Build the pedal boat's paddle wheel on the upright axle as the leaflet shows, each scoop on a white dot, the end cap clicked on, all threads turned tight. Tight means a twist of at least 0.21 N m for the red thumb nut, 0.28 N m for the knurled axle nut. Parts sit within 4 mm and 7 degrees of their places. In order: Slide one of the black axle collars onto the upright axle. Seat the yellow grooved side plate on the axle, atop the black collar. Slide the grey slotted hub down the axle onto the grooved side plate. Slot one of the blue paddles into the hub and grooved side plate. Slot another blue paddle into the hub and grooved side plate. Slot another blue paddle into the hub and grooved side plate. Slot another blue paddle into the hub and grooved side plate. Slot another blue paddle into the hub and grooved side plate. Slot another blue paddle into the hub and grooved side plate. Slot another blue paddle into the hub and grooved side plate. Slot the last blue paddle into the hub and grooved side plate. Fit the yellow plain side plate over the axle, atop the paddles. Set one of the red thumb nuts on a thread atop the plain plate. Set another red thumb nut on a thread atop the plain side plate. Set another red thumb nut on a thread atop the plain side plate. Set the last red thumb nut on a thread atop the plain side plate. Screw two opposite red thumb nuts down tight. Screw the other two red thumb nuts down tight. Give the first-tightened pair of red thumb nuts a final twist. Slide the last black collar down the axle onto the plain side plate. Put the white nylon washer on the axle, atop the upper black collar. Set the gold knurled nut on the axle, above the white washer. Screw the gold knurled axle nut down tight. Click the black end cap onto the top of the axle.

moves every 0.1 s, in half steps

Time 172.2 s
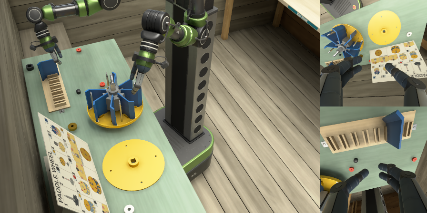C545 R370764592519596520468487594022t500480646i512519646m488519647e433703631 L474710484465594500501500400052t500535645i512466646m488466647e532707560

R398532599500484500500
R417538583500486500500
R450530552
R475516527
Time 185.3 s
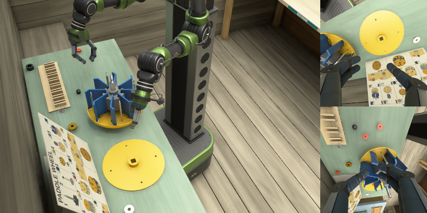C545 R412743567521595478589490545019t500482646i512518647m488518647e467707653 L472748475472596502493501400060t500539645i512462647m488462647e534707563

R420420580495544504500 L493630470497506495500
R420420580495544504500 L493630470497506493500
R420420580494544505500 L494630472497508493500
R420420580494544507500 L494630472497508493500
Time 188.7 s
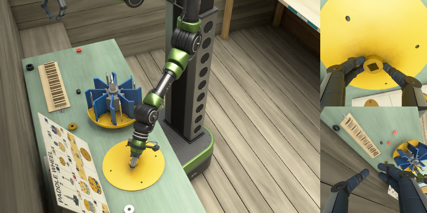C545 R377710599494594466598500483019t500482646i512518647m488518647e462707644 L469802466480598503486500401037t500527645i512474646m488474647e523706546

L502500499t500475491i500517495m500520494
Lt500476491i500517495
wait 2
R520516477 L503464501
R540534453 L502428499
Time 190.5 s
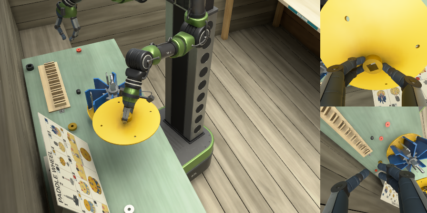C545 R393725580494594467598500483019t500482646i512518647m488518647e469706652 L463745481479598502486499401035t500526645i512474646m488474647e533707561

L462432613
L461438615
L460448621
L459460623
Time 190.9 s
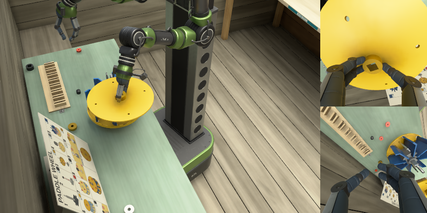C545 R393725580494594467598500483019t500482646i512518647m488518647e469706652 L457734499479598502486499401035t500526645i512474646m488474647e538707563

L458474626
L457486629
L457498629
L458510626
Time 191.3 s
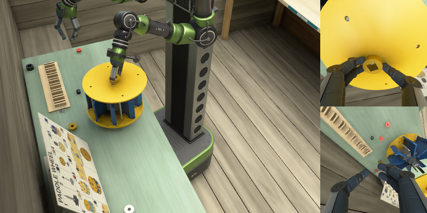C545 R393725580494594467598500483019t500482646i512518647m488518647e469706652 L450731520479598502486499401035t500526645i512474646m488474647e541707561

L461524615
L469532599
L481526567
L490514536
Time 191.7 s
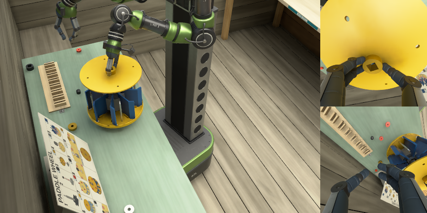C545 R393725580494594467598500483019t500482646i512518647m488518647e469706652 L444736537479598502486499401035t500526645i512474646m488473647e540707559

hold
hold
hold
hold
hold
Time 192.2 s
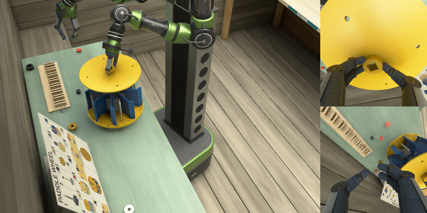C545 R393725580494594467598500483019t500482646i512518647m488518647e469706652 L443737538479598503486500401035t500526645i512474646m488473647e540707559

hold
L502496504500498500500
hold
L502496504
Lt500478492i500518495m500521493
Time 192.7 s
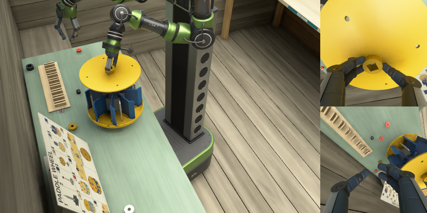C545 R393725580494594467598500483019t500482646i512518647m488518647e469706652 L443736538479598503487500401035t500526645i512474646m488474647e539707558

hold
hold
L504500498503502501500
L505506496505502502500
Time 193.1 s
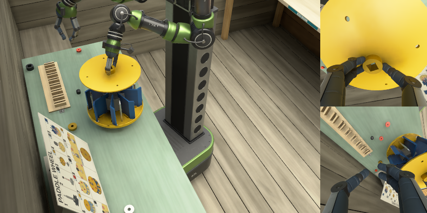C545 R393725580494594467598500483019t500482646i512518647m488518647e469706652 L443737538479598503486501401035t500526645i512474646m488474647e540707558

L505520496504502500500
L504534498
L503548501
L503556501
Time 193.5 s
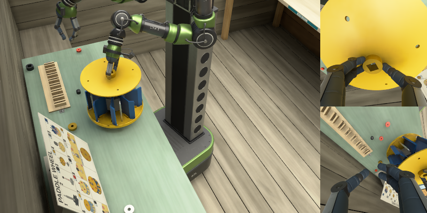C545 R393725580494594467598500483019t500482646i512518647m488518647e469706652 L443743538479598505486502401035t500526645i512474646m488474647e541707559

L503552501
L503546501
L503536501
L503530501
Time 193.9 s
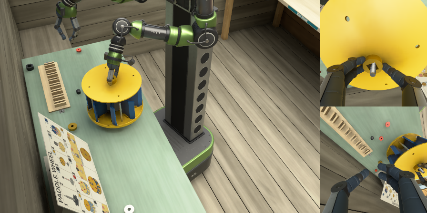C545 R393725580494594467598500483019t500482646i512518647m488518647e469706652 L443751538480598505486502401035t500526645i512474646m488474647e543707559

L503518501501500502500
hold
hold
hold
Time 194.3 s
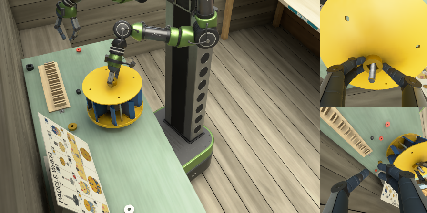C545 R393725579494594467598500483019t500482646i512518647m488518647e469706652 L444753537479598505486502401035t500526645i512474646m488474647e543707559

hold
L500504504
L500512504
L500520504
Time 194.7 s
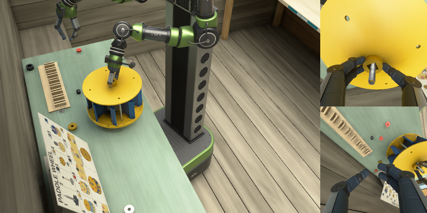C545 R393725580494594467598500483019t500482646i512518647m488518647e469706652 L444754537479598505486502401035t500526645i512474646m488474647e543707559

L502524504
L502524504
L500524504
L500520504
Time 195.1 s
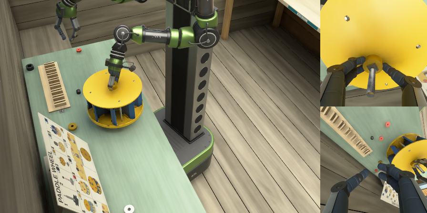C545 R393725580494594467598500483019t500482646i512518647m488518647e469706652 L444759537479598505486502401035t500526645i512474646m488474647e544707559

L500518504
hold
hold
hold
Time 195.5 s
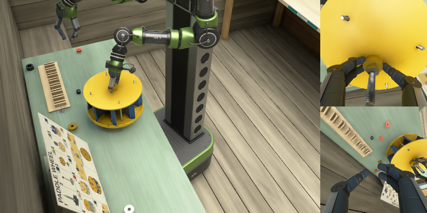C545 R393725580494594467598500483019t500482646i512518647m488518647e469706652 L444761537479598505486502401035t500526645i512474646m488474647e544707559

hold
L500500504t500483495i500514496m500516495
Lt500494499i500505499m500506499
L500498504t500501500i500499500m500499500
Lt500502500i500498500m500498500
Lt500502500i500496500m500496500
Lt500503500i500496500m500496500
Lt500506500i500494500m500494500
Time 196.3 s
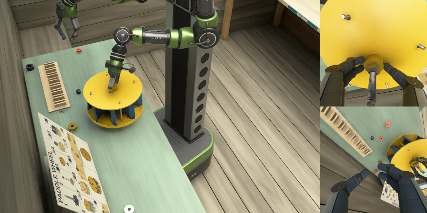C545 R393725580494594467598500483019t500482646i512518647m488518647e469706652 L443760538479598505486502401043t500530645i512471646m488470647e544707559

Lt500506500m500496500
Lt500503500
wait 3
L503498501
hold
hold
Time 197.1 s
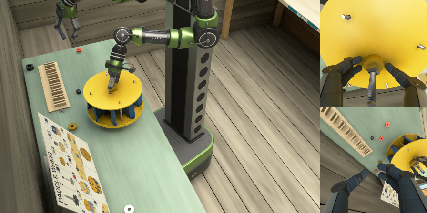C545 R393725580494594467598500483019t500482646i512518647m488518647e469706652 L443760538479598505486502401051t500535645i512466646m488467647e544707559

R503480501t500492500i500508500m500508500 L502464499
R503464501t500488500i500511500m500511500 L502430499
R503464501i500510500m500510500 L504398494
L510388484500502500500
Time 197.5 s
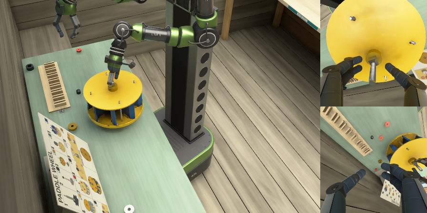C545 R393721580494594466598500483037t500472646i512526647m488526647e468707651 L443752538479598505486502401051t500535645i512466646m488467647e543707559

L522394463501504502500
R503496501 L535404442500508504500
L546416423500508504500
L552422414499510507500
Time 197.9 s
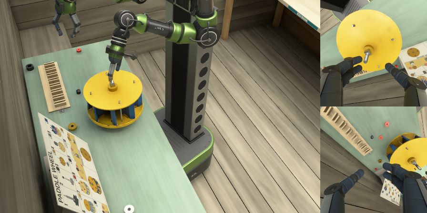C545 R393720580494594466598500483042t500470646i512529647m488529647e467707650 L448735529477597507482503402051t500535645i512466646m488467647e544706561

L556426407499510507500
L558428407499510507500
L555428406499510507500
L553428406499508507500
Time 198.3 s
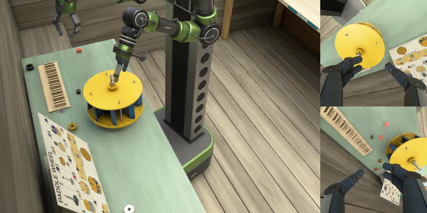C545 R393720580494594466598500483042t500470646i512529647m488529647e467707650 L456725516474596508477502403051t500535645i512466646m488467647e543706565

L553428406499508507500
L555428406499510507500
L555428406498510505500
L556428407498510505500
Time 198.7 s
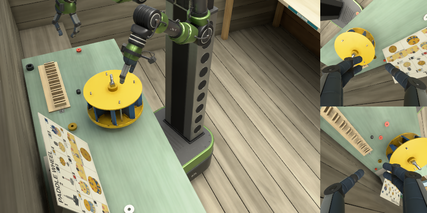C545 R393720580494594466598500483042t500470646i512529647m488529647e467707650 L464713500470595510472501404051t500535645i512466646m488467647e534707562

L554432413498510505500
L550438423500508504500
L535458448499506503500
hold
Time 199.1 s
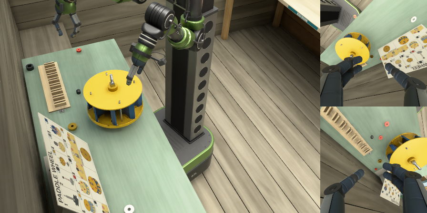C545 R393720579494594467598500483042t500470646i512529647m488529647e467707651 L473701485468594511467500406051t500535645i512466646m488467647e527707551

hold
hold
hold
hold
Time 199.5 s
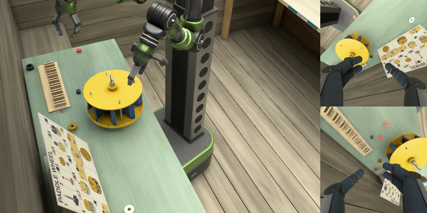C545 R393720580494594467598500483042t500470646i512529647m488529647e467707651 L474700484468594511466500406051t500535645i512466646m488467647e527707550

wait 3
L501500502
hold
hold
R501502502 L501500502
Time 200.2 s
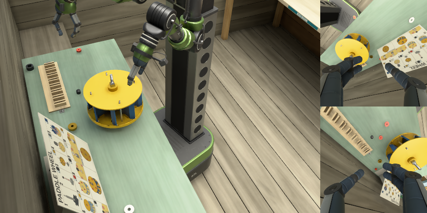C545 R393720580494594467598500483042t500470646i512529647m488529647e467707651 L474700484468594511466500406051t500535645i512466646m488467647e527707550

R501508502e500510500 L501508502e499510498
R501520502e500520500 L501518502e499520498
R501532502e500534500 L501532502e499534498
R501544502e500544500 L501544502e500544500
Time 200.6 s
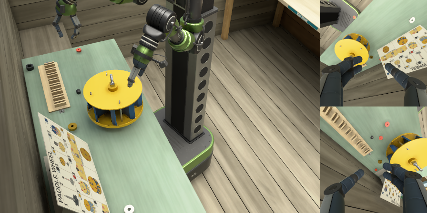C545 R393723580494594467598500483042t500470646i512529647m488529647e467709651 L474703484468594511466500406051t500535645i512466646m488467647e527710550

R501556502e503550501 L501556502e502552504
R501564502e504554505 L501564502e503554507
R501560502e504554503 L501560502e503554505
R501554502e501554502 L501554502e501554502
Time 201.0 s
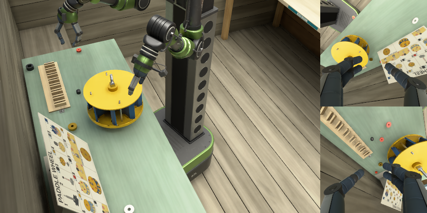C545 R393733580494594467598500483042t500470646i512529647m488529647e468718651 L474713484468594511466500406051t500535645i512466646m488467647e527718551

R501552502e500554500 L501552502e500554500
R501552502e500554500 L503552501e500554500
R503554501e501554502 L503554501e501554502
R503552501e500554500 L503552501e500554500
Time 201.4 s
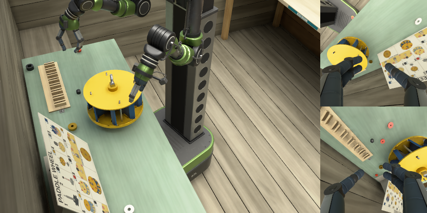C545 R393741580494594466598500483042t500470646i512529647m488529647e468727651 L474722484468594511466500406051t500535645i512466646m488467647e527727551

R503554501e500554500 L502554504e500554500
R501552502e499554498 L502550504e499554498
R501552502e500554500 L501552502e500554500
R501550502e500554500 L501550502e499554498
